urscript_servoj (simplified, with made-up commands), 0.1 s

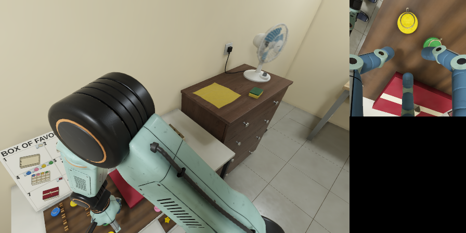R joints -32 36 120 -8 21 33, 350 221 70, 0 -1 -100, 99 11 0, 45, tips 0 -31 147, 26 16 147, -27 16 147. Torso joints 318. Base. Camera 35 159 779, 61 -46 -65, -60 -80 0
servoj([-0.5570, 0.6213, 2.1004, -0.1444, 0.3665, 0.5836])
rq_move(173)
set_thumb([0.000, -0.031, 0.147])
set_index([0.026, 0.016, 0.147])
set_middle([-0.027, 0.016, 0.147])
set_torso([0.318])
set_base([0.000, 0.000, 0.0000])

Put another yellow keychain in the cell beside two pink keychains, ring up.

servoj([-0.6339, 0.6776, 2.1022, -0.1488, 0.3066, 0.6606])
rq_move(172)
set_middle([-0.026, 0.015, 0.147])
set_base([0.000, 0.000, 0.0001])
